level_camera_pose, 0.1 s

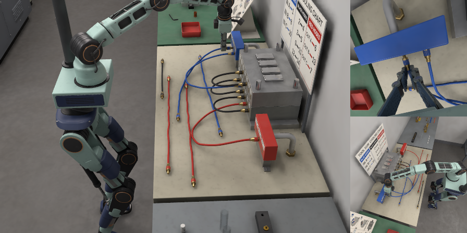R 219 1002 1869, 3 98 21, 2 21 -98, 9. Base. Camera 1095, -2 61 79, 100 3 0
R555751717503598521502521402009 B500500500

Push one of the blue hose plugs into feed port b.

R556751717504598521501521402000
